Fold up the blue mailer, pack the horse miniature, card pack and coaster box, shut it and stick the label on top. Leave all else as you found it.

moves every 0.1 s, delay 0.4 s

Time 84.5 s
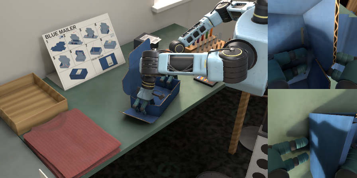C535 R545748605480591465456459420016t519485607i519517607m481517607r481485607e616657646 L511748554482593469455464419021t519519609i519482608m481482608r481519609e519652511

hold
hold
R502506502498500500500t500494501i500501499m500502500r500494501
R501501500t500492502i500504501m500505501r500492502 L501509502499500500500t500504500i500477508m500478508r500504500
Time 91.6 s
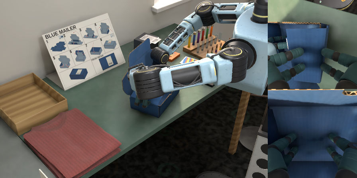C535 R532745590501600500451500413069t519457629i519542629m481543629r481458630e587653626 L518728558523589539457545422032t519524608i519476609m481477609r481525610e514646469

L498506499r500500501
L499506499497501502500i500499501
Lr500496498
R501512502r500501501 Lt500502501i500504499m500503500r500495499
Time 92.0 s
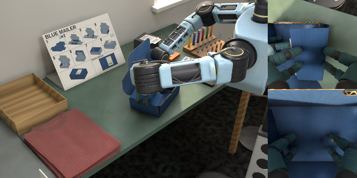C535 R532745590500600500451500413069t519457629i519542629m481543629r481457629e587653626 L517727557515594529454533418043t519530614i519472612m481470614r481532615e513642473

Ri500502501 Lt500494498i500508497m500509497r500490497
Lt500490497i500512495m500514495r500485495
Rt500501501 Lt500491497i500510495m500512495r500486495
Rt500502501 Lt500495496i500505496m500507495r500490493
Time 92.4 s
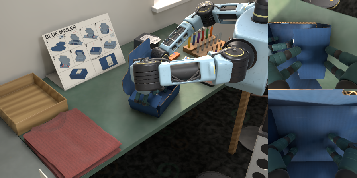C535 R532745590500600500451500413069t519456629i519542629m481543628r481457628e587653626 L517727557514596526453529417046t519533616i519471613m481468615r481534617e512642474

Rm500500501 L499502501t500499496i500500498m500501496r500495494
Ri500502501 Lt500495496i500505499m500505497r500493494
Rr500501501 Lt500504500i500492502m500492501r500506500
Ri500502501 Lt500509505i500487507m500485507r500511505
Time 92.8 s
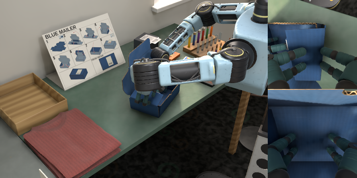C535 R532745590500600500451500413069t519457629i519542629m481543629r481457629e587653626 L517728557514595526452530417023t519521611i519483608m481481610r481522613e512642474

Rm500500501 Li500483507m500482507
Ri500503501 Li500486506m500485506
Li500490503m500490503
Li500493502
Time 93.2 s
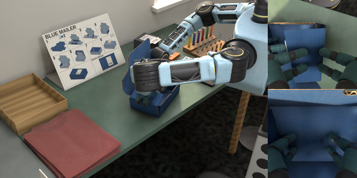C535 R532745590500600500451500413069t519457629i519542629m481543629r481457629e587653626 L517728557514595527452530417024t519522609i519481608m481481608r481520609e512642474

Lm500494500
Li500496500m500495499
Ri500503501 Lt500505504i500490503m500496502r500505504
Rm500499501 L499500500501500499500t500505503m500498501
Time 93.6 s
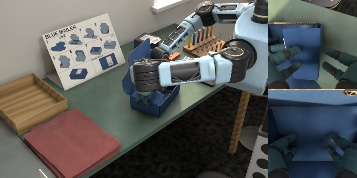C535 R532745590500600500451500413069t519457629i519543629m481543629r481457629e587653626 L517728557514595527452530417045t519529614i519469615m481468615r481529613e512642474

L498499499502500499500i500490503r500504503
L497499498503500499500
L498501498506500497500i500495500
L499506499512500493500e504509483
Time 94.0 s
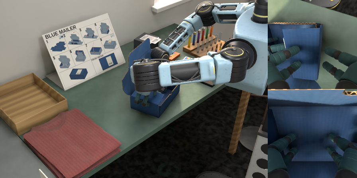C535 R532745590500600500451500413069t519457629i519543629m481543629r481457629e587653626 L517728557514595527452530417052t519533616i519465618m481466617r481533616e512642474

L501510502516500490500i500497498
L501512504519500489500i500498498
L502513506518499490500i500499498
L502513508514499493500
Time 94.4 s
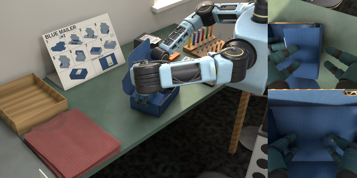C535 R532745590500600500451500413069t519457629i519542629m481543629r481457629e587653626 L517728556516594531453535419056t519534617i519462619m481466617r481534617e513643472

Ri500504501 L502515508507499497500
L502518508499500501500i500498499
L502521506493500504500
L502524504491500505500i500498499
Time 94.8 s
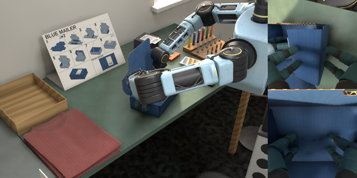C535 R532745590500600500451500413069t519457629i519542629m481543629r481457629e587653626 L518731558526584547458554427053t519534617i519465618m481466617r481534617e515648466

L500522502492500505500t500490493i500499500m500501500r500489492
L499517500494500503500i500499500
Rr500500501 L498512499t500490494r500490493
L498509498t500492497r500492497
